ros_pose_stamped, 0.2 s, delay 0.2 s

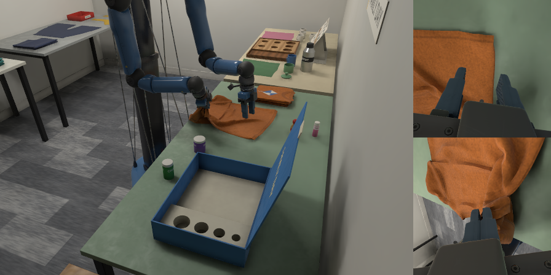R 345 55 125, -26 56 -79, 49 -63 -61, 4. L 558 135 131, 14 1 -99, 8 -100 0, 46. Base. Camera 1386 -949 881, -60 58 -55, 70 72 -1
right_pose: {position: {x: 0.3452, y: 0.0555, z: 0.1254}, orientation: {x: -0.901, y: -0.284, z: 0.039, w: 0.324}}
right_gripper: {position: 0.0037}
left_pose: {position: {x: 0.5583, y: 0.1354, z: 0.1313}, orientation: {x: -0.997, y: -0.038, z: -0.070, w: 0.003}}
left_gripper: {position: 0.0456}
base: {forward: 0.0000, left: 0.0000, turn_left: 0.000}

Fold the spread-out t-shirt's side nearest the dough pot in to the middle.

right_pose: {position: {x: 0.3455, y: 0.0556, z: 0.1249}, orientation: {x: -0.901, y: -0.285, z: 0.040, w: 0.325}}
right_gripper: {position: 0.0058}
left_pose: {position: {x: 0.5586, y: 0.1354, z: 0.1077}, orientation: {x: -0.997, y: -0.038, z: -0.070, w: 0.003}}
base: {forward: -0.0001, left: -0.0001, turn_left: -0.001}
